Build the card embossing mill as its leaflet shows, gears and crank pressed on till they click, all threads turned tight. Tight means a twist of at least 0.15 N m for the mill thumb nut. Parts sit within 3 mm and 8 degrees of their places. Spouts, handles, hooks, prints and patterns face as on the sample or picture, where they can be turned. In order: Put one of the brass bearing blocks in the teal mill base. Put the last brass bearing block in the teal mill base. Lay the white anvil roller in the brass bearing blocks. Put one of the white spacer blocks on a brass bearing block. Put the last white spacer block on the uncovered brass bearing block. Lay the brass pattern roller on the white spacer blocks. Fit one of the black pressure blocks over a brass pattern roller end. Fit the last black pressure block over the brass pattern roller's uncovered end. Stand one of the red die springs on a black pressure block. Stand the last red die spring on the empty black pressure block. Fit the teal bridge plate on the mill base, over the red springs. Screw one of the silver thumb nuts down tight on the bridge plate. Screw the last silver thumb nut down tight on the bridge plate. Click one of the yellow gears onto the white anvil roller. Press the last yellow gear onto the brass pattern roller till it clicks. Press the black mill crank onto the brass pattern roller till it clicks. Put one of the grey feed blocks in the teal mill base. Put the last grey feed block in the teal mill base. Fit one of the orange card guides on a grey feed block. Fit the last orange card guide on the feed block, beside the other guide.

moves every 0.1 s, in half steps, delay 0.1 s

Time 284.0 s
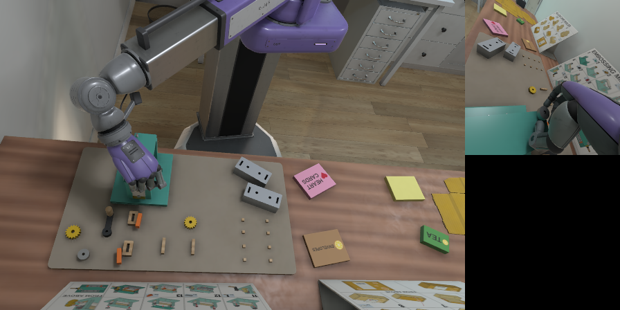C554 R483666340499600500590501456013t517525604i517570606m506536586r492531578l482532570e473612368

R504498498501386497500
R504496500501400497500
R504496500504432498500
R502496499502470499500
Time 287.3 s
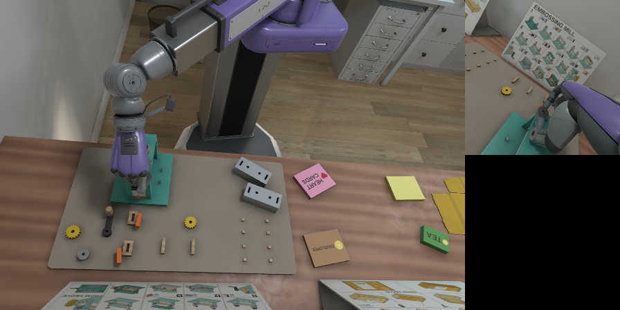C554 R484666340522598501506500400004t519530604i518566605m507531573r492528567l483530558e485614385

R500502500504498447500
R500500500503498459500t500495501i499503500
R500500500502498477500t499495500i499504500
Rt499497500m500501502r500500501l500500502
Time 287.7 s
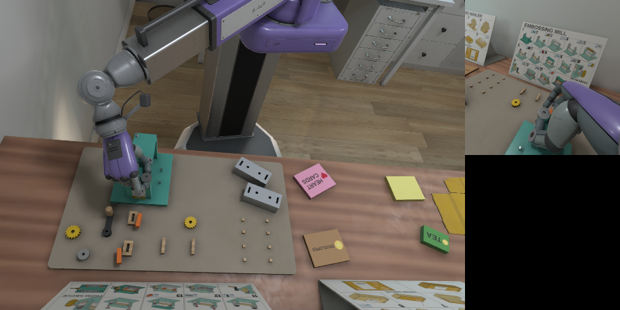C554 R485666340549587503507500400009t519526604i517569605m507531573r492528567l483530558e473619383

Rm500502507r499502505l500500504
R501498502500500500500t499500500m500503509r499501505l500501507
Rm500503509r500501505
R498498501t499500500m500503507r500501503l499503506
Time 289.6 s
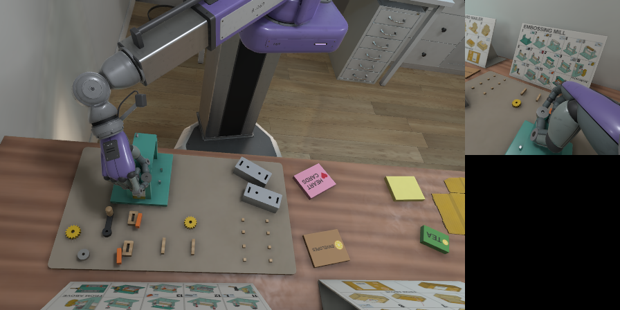C554 R484666340550587504507500400005t518530604i518564605m507535586r492531577l482532569e472619383

R501498502499504498500t503523486i506476482m500498496r500499496
R501498502499514498500t503525485i506476482m500498496r500499496l502500496
R501498502500522500500m500498496r500499496l501500496
R501498502500520500500m500499496r500499496
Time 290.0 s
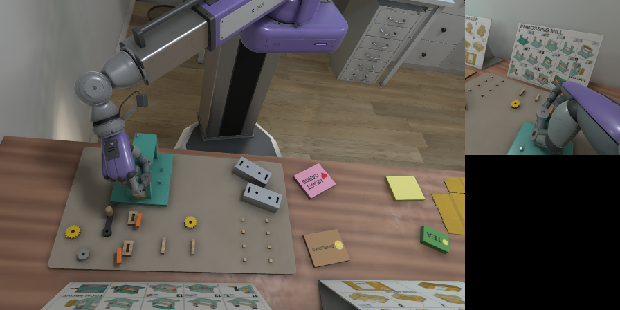C554 R484666340551586501501500400003t518531604i518563605m507533581r492530573l483531565e473620384

R501498502500514500500t503525484m500499496r500499496l501499496
R501498502498510501500m500499496r500499496l501500496
R501498502498510501500m500499496r500499496
R501498502498510501500m500499496r500499496l500500497
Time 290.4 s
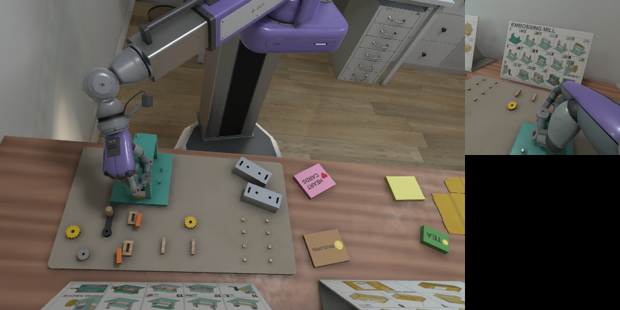C554 R484666340550586496491501400002t518531605i518563605m507532576r492528568l484531559e476619387

R501498502500500500500
Rm500500497r500500497
hold
hold
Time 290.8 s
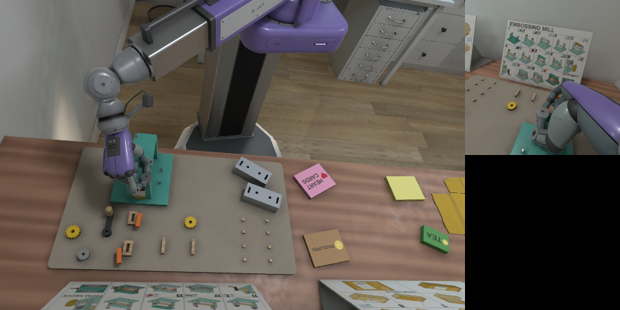C554 R484666340550586497492501400001t518531605i518563605m507532571r492528565l483531557e476619387

Rm500501498r499501498
Rt502523485i505478484
Rt501511494i502489494m500500499r500500499
Rt500499500i500501500m500499501r500500501
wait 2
Rt500498500i500500499
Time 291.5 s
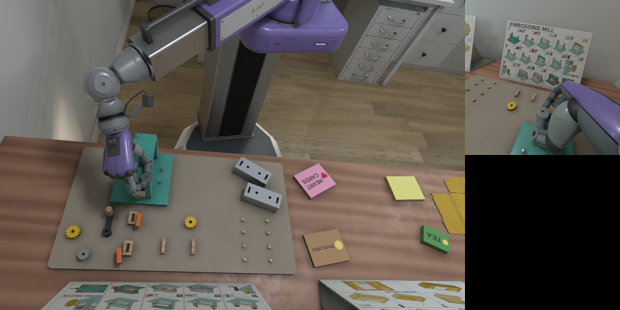C554 R484666340550586496491501400003t518530605i518566605m507531572r492528566l483531557e476619387

Rt500497500i500501500
Rt500494500i499505500m500501503r500500502l500500502
Ri499505500m500502508r500502505l500499505
Rt499498500m499504510r499501506l500501508
Ri500501500m499503509l500501506
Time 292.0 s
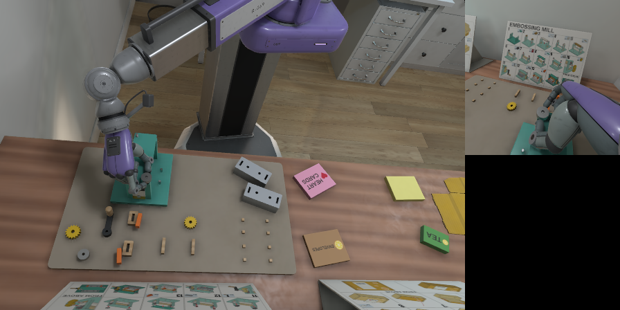C554 R484666340550586496491501400011t518525605i517570605m507532574r492529568l483530559e476619387

Rt500501499m499503508r499501503l500501504
Ri500499500m500501505r500501503l499502505
Rm500501503r500501503
Rm500501502r500501503
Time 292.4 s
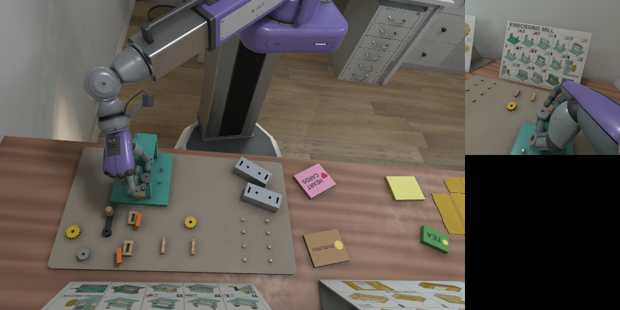C554 R484666340550586496491501400013t517525604i517571605m506535585r491530574l482531565e476619387

Ri500499500r500501503l500500504
Rt500504500i500496499
Rt500505500i501495499
Ri501495499
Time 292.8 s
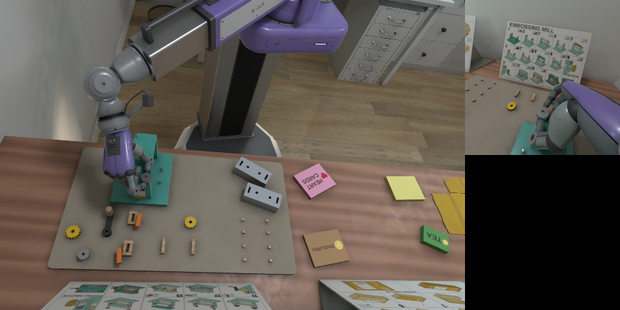C554 R484666340550586496491501400010t517527604i517569605m506536587r491531578l482532570e476619387

Ri501496500
Ri500500501
Rt500501500
Rt500499500i500498499r500500499
Rt501509496i502487493m500499497r500499497l501500498
Rt502518490i504478486m500498496r500499496l502499496
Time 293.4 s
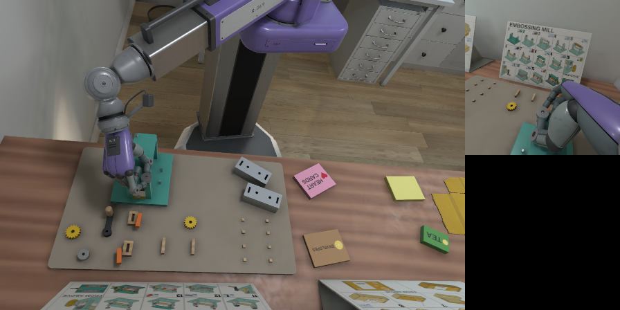C554 R484666340550586496491501400005t517531604i518565605m506536586r492531578l482532570e476619387

Rt503523487i505476483m500498496r500499496
Rm500498496r500499496l502499496
Rt503525486i505476483m501498496r500499496l502500496
R500500500498504501500m501499496r500499496l501499496
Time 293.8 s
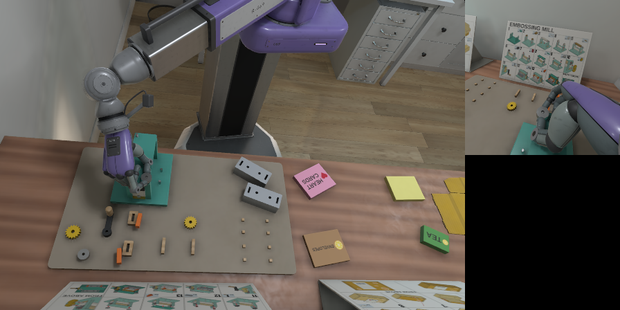C554 R484666340550586497491501400002t518531604i519564605m506533581r492530574l483531565e476619387

R501500502498512501500t503525485m500499496r500499496l501499496
R501500502500514500500m500499496r500499496l501499496
R501500502500510500500m500499496r500499496
R500500500498508501500i506476481m500499496r500499496
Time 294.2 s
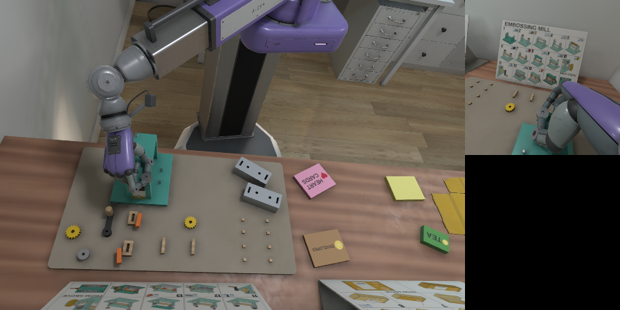C554 R484665340550586494485502401001t517531604i518564605m507532576r492529569l484530560e478619388

R500500500498508501500m500499496r500499496l500501499
R500500500498508501500
R500498500500498500500m500500497r500500496l500501499
hold
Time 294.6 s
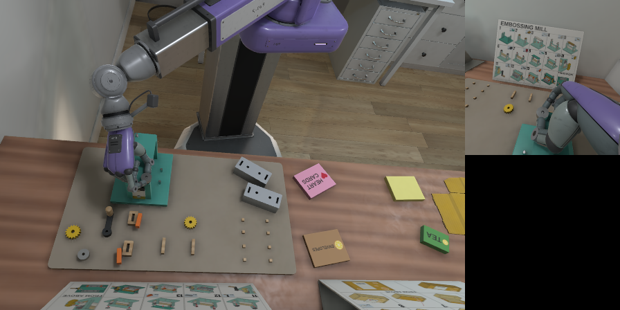C554 R484665340550587493483502401001t517531605i518564605m507531572r492528567l483530558e479619389

hold
Rt503525483i506476482m500501498r500500497l500501499
hold
Rt502514493i503486493m500500499r500500499
Rt500500501i500500499m500499501r500500501l500499501
Rt500499500i500501500l500499501
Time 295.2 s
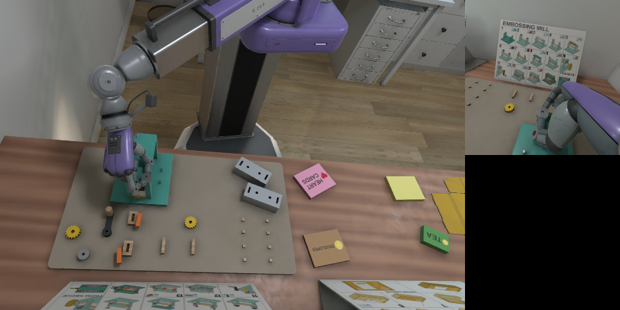C554 R484665340550587494484502401002t518531605i519564606m507532570r492528564l483531556e478618388

hold
R503500501t500499500i499500500
Rt500498500i500501500
Rt499494500i499505500m500500501r500500501l501500501
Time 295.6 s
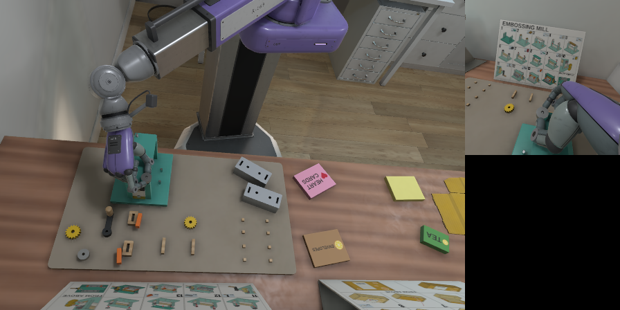C554 R484665340550587493484501401004t517530605i518566606m507531571r492528565l483530557e478619389

Ri499506499m500502508r499501506l500500502
Rt500497499i499504499m500502509l500501508
Ri500501500m500502510r500500506l500500506
Ri500499500m499503509r500502507l500501509
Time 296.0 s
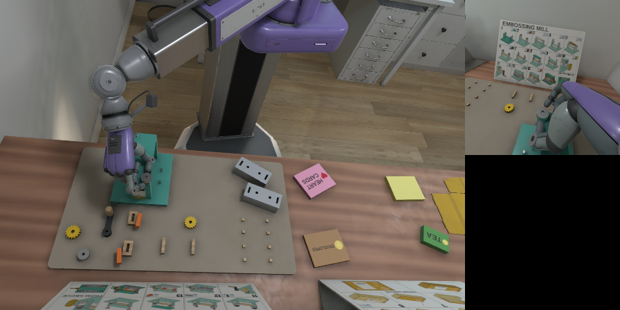C554 R484665340550587493484501401012t517525604i517571605m507533579r492529571l483531563e479619389

Rm499503507l500500505
Rm500501503r499502504l500500504
Rm500501502l500501503
Rm500501501r500501501
R499488498501498502500t500497501i500503500
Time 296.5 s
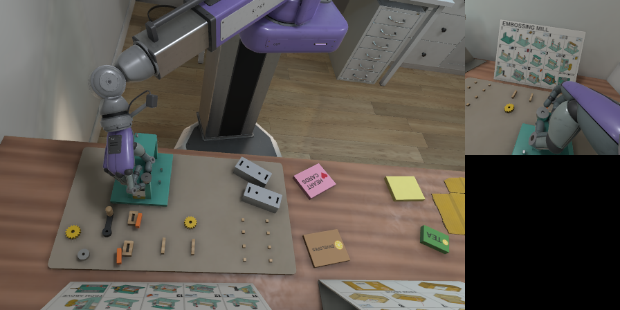C554 R484665340550587493484501401013t517525604i517571605m506535586r491531577l482531568e479619389

R494470492l500501502
R478468473501492511500
R455482444500484524500t499499500
R440500420500476533500
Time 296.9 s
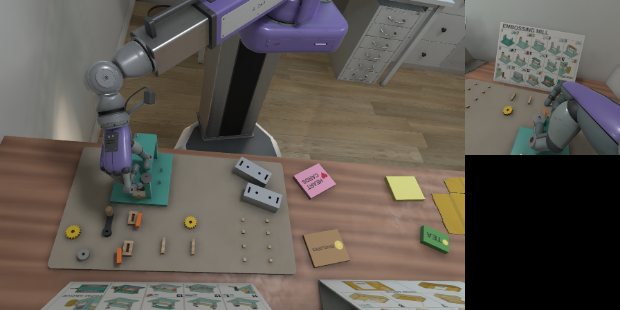C554 R481661336545589495488501401017t517522605i517574605m506536586r492532578l482532570e475613382

R433510410499474536500
R432518408498474537500
R433526410496474537500
R435536416495476536500
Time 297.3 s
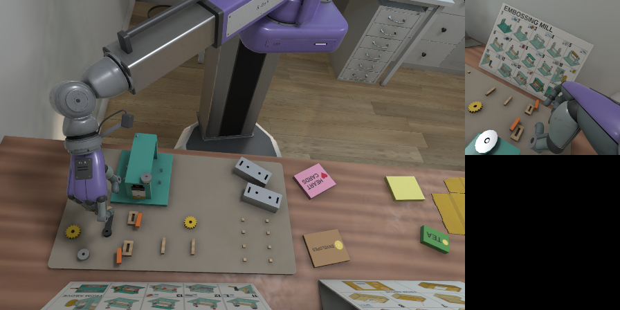C554 R466664318522598501506500400017t516522605i517574605m506536586r492532578l482532570e465613361

R438548421494478534500
R453564438494482525500
R475584466496490515500
R492584488
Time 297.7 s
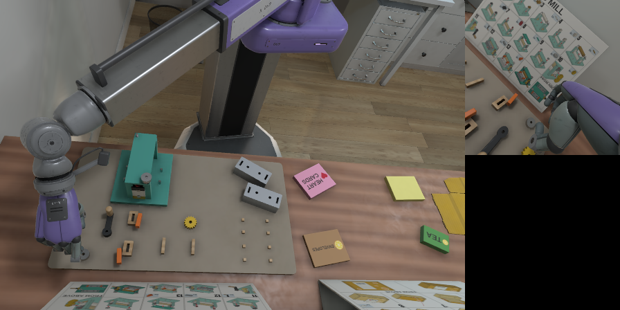C554 R455673304503600500520500402017t516522605i517574605m506536586r492532578l482532570e460620349

R500566500
R502538504498500501500
R502514504
hold
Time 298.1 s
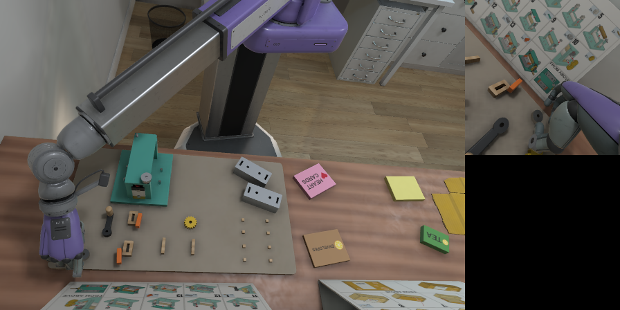C554 R453687302500600500522499402017t516522605i517574605m506536586r492532578l482532570e459632348

hold
R501514502
R502526504501500502500
R502522504
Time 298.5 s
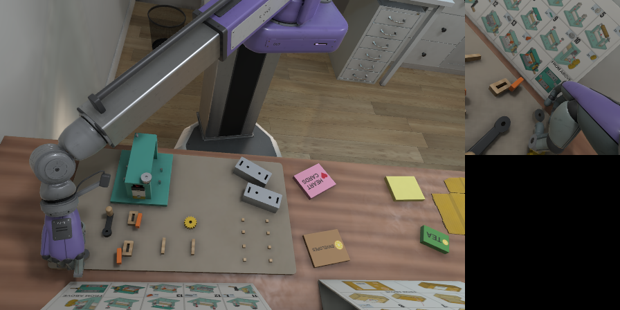C554 R453690302500600499522499402017t516522605i517574605m506536586r492532578l482532570e459635348

R501506502
hold
hold
Rt501504499i500497500
Rt501505499i500495500
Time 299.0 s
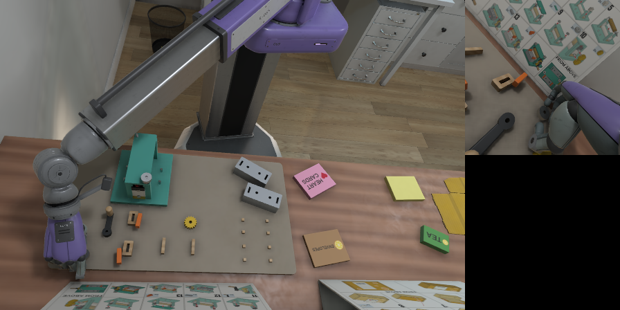C554 R453692303499600500522500402017t517523605i517573605m506536586r492532578l482532570e460636348

hold
Ri500495500
Rt500502500i500495500
Ri501495499
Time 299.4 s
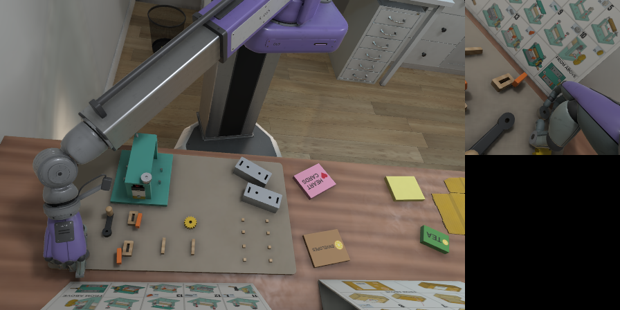C554 R453692303499600500522500402010t517527604i517569605m506536586r492532578l482532570e460636348

Rt500502500i501495499
Rt500503500i501495499
Rt500499500i500499500
Rt500502499i500497499m500499498r500499498l500500499
Rt501504497i501495497m500498496r500499496l501499496
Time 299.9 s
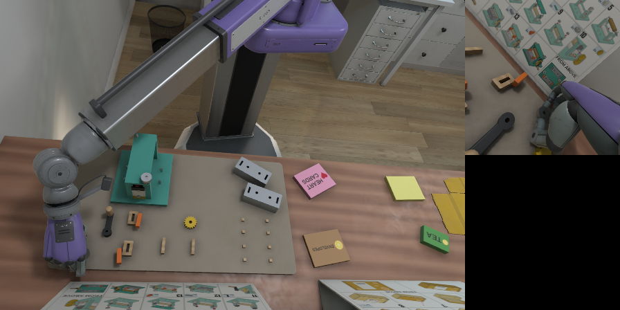C554 R453692303499600500522500402007t517528604i518565605m506536586r492532578l482532570e460636348

Rt501506498i501494497m500498496l502499496
Rt500507498i501492497m500498496r500499496l502499496
Rt500506498m500498496r500499496l502500496
Rt500507498i501492497m500499496r500499496l501499496
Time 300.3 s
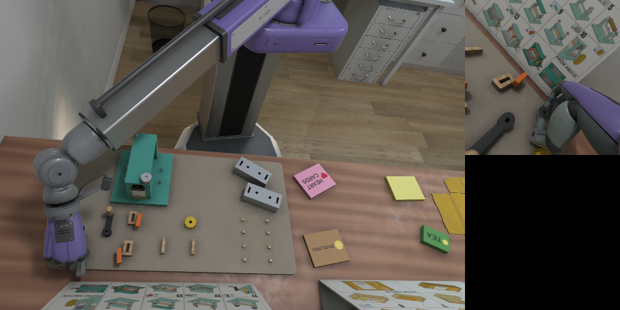C554 R453692303499600500522500402004t518530604i518563605m506534582r492531574l483531565e460636348

Rm500499496r500499496l501499496
Rt500505498i501494497m500499496r500499496l500499496
R499488507t500502499i501496498m500499496r500499496
R496470520r500499496l500501499
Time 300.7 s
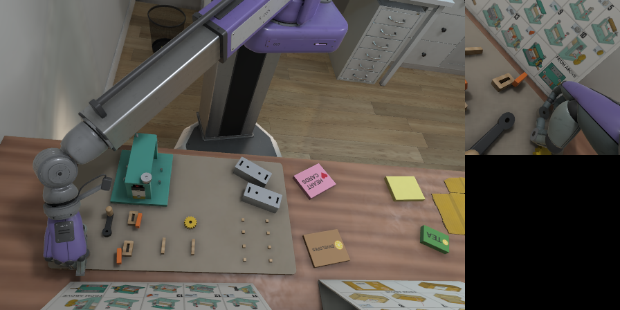C554 R453692303499600500522500402002t518530604i518564605m506532577r492529570l484530560e459635348

R491454542m500500498r500500497
R485446567m500501499l500501501
R483450575
R483462561l500500502
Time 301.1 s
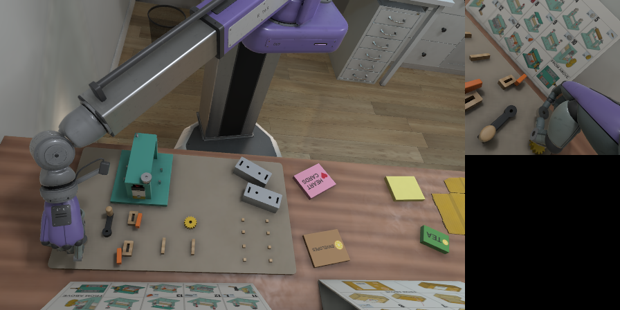C554 R451683313499600499522500402003t518530604i518564605m507533574r492529568l483531559e458627359

R490476538502500499500t499503498i501494497m500500499r500500498l501500501
R497488517t499502499i500495498
Rm500500501
Rr499500499
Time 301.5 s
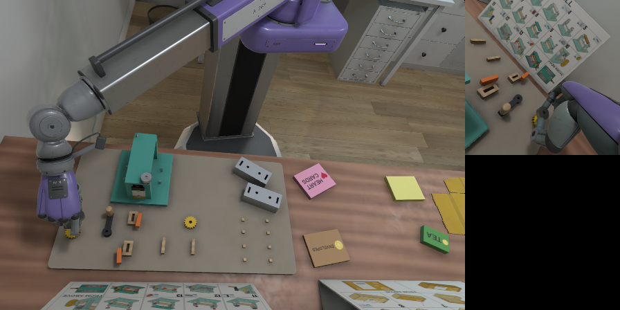C554 R449679320500600500522500402003t518530604i518564605m507533574r492529567l483531559e457624363

Ri501495498l500500502
hold
B500501500
B504507500
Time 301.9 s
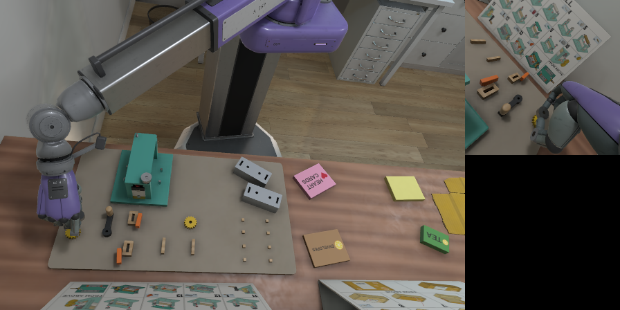C554 R449679319500600500522500402003t518530604i518564605m507533575r492529568l483530560e457624363

R501498502 B512517500
B521530500
B528540500
B532547500
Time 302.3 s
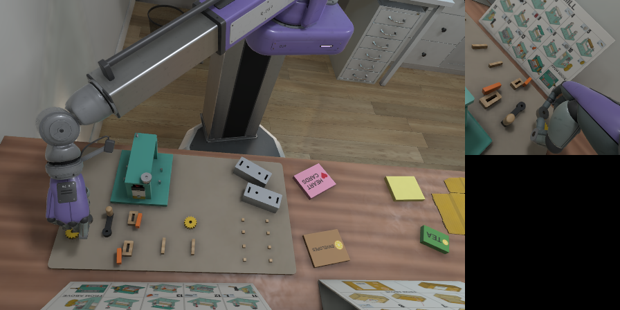C554 R458679316500600500522500402003t518530604i518564605m507533575r492529568l483530560e469624359

B534550499
B532548499
B529544500
B524535500
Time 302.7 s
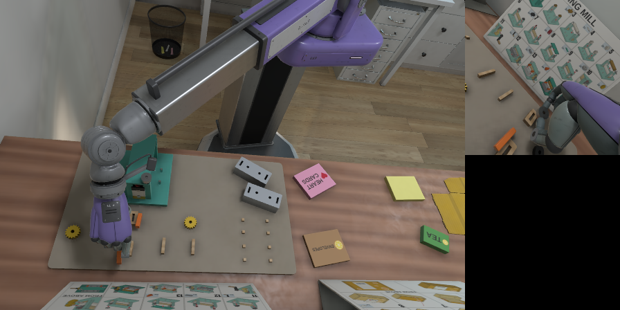C554 R479679308500600500522500402003t518530604i518564605m507533575r492529568l483530560e486624352

B516523500
B507511500
hold
hold
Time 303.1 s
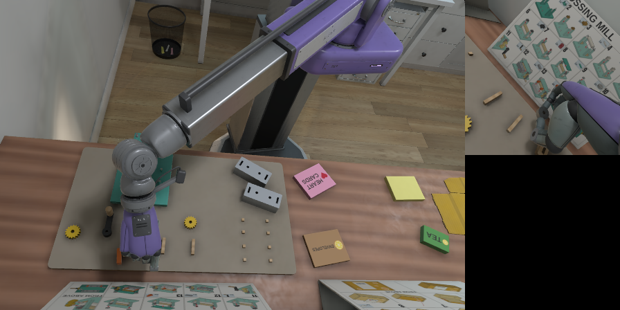C554 R491679303499600500522501402003t518530604i518564605m507533575r492529568l483530560e499624347

hold
hold
hold
hold
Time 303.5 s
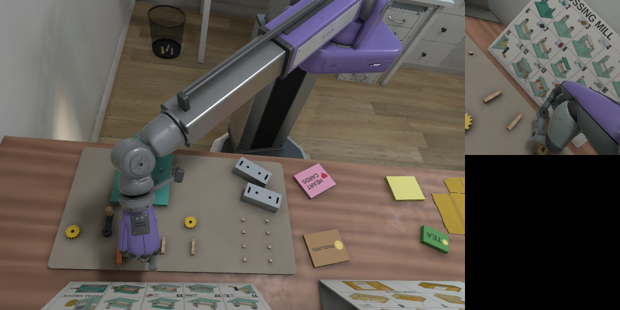C554 R490679304500600500522500402003t518530604i518564605m507533575r492529568l483530560e498624347

R501476502
R501452502
R501424502
R500408509
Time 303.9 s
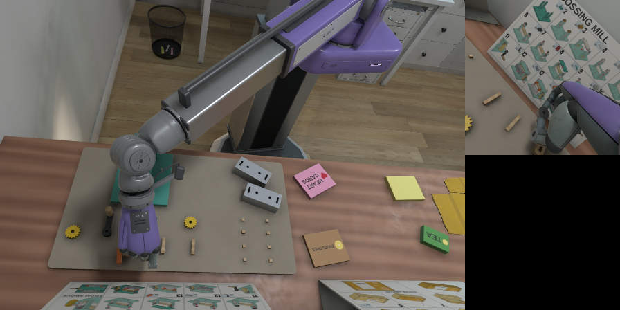C554 R490673304500600500522500402003t518530604i518564605m507533575r492529568l483530560e499617348

R492418539
R482442573500498500500t500503498
R474470599i501494497m500500499r500500498l501501500
R472488609500498500500t499504498i501493497m500500497r500500497l501501499
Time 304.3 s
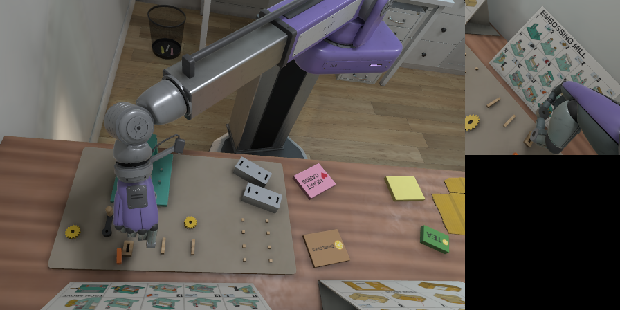C554 R488658314499600500522500403003t518530604i518564605m507533575r492529568l483530560e496606359

R472496613500498500500t499505497i501492496r500500496l501500498
R470498614t500506497m500500497
R471500611502496499500i502491495m500500498r500500497l501500499
R472500613
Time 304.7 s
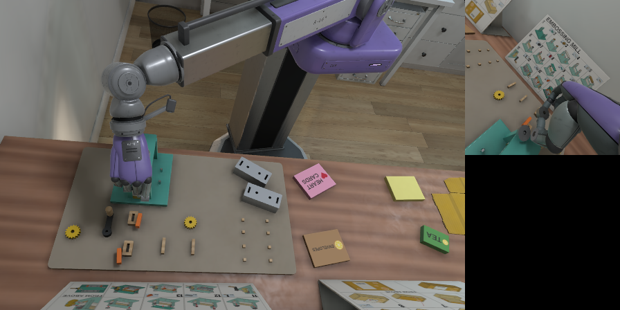C554 R483658334499600499523500403003t517531604i518564605m507533572r492529565l483531558e493605375

R472500613m500500499
R473500610501498502500r500500498
R474500603
R477504591502498499500
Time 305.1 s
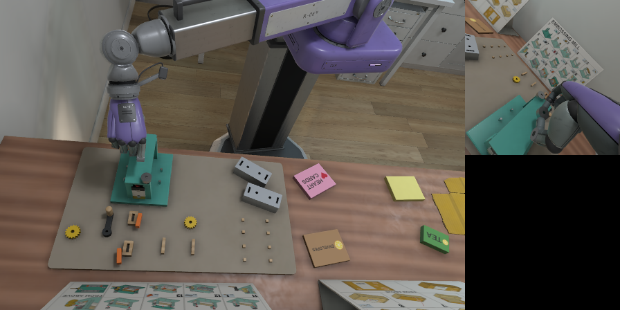C554 R476658357499600499525499403002t518531604i518564605m507533571r492529565l483531557e489606395

R484518559502498499500
R492528526
R500522504
Rt500504498i501494497m500500499
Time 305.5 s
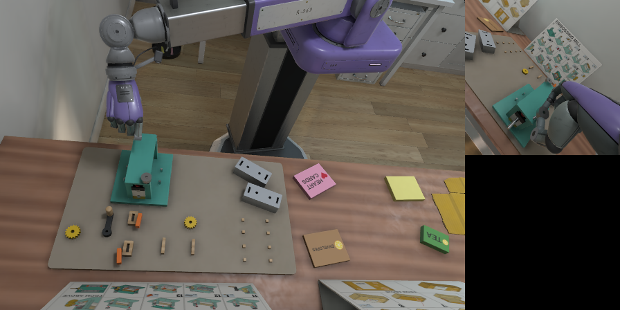C554 R473662371499600499526500403002t518531604i518564605m507533571r492529564l483531557e485609407

Rt499502499i500496498m500500501
Rm500500502r499501500l501500502
Rm500500503r499501501l501500503
Ri501495498m500500503l501500504
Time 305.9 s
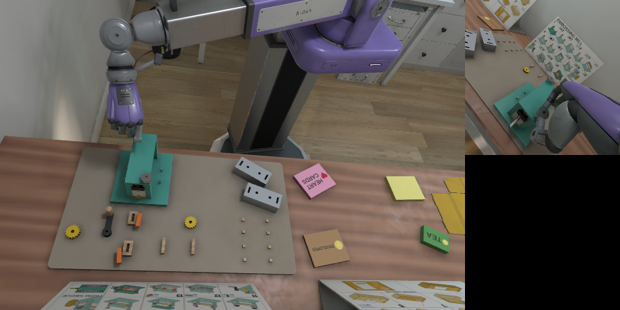C554 R473662370499600500526500403003t518531604i518564605m507533572r492529565l483531557e485609406

hold
hold
hold
R502502499502500499500m500500501r500500499
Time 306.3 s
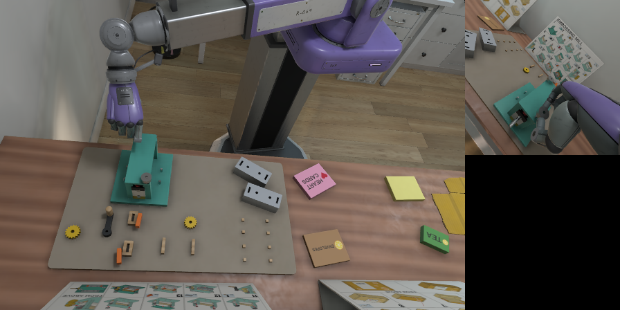C554 R473662370499600500526500403003t517531604i518564605m507533574r492530567l483531560e485609406

R502504499503498496500
R502506499500498496500
R503508501
R503508501
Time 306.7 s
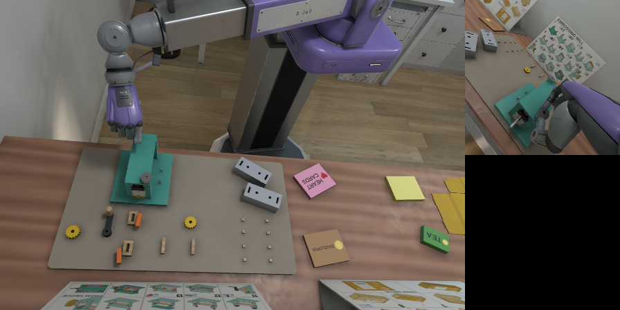C554 R473663370501600500527500404003t517531604i518564605m507533574r492530567l483531560e484610406

R502508499
R500508500
R502510499
R502498499
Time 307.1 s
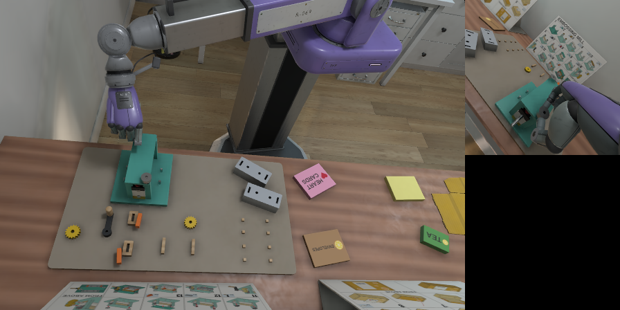C554 R473665370502600500527500404003t517531604i518564605m507533574r492530567l483531560e484612406

Ri501495498
Rm500500499r500500498l501500500
hold
Rr500500497
hold
R503498501500502500500
R501498502501526502500r499500499
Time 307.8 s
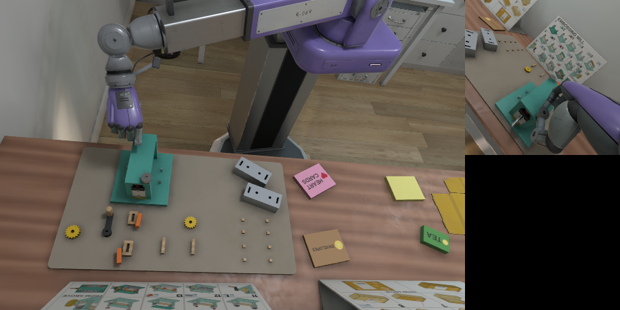C554 R473665370502600500527500404003t517530604i518564605m507533574r492529566l483531559e484612406

R502496504502556504500m500500501r499500500l500500502
R502496504502586504500
R502498504501606502500t500503498
R504498503499616503500i501494497m500500499r500500498l501500500
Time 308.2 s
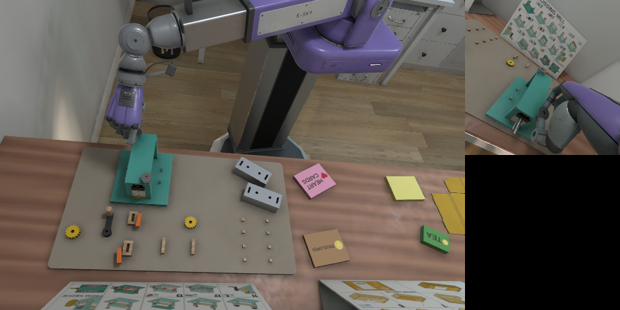C554 R473665371501600501482501402003t517530604i518564605m507533574r492529567l483530560e494611408

R504498503499616503500t501504498i501493497m500500498r500500497l501500499
R504496503499612503500t500505497i501492496m500500497r500500496l501500498
R504496500501606502500t500506497i501491496m500500497
R504498500502606504500t500506497
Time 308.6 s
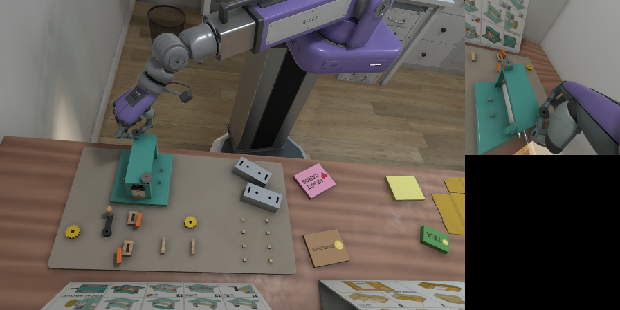C554 R473665371502600500412502452002t517531604i518564605m507533572r492529565l483530558e516611401

R504496498502610504500
R502496499502614504500m500500499l501501500
R502496499503618501500
R501496497503620501500
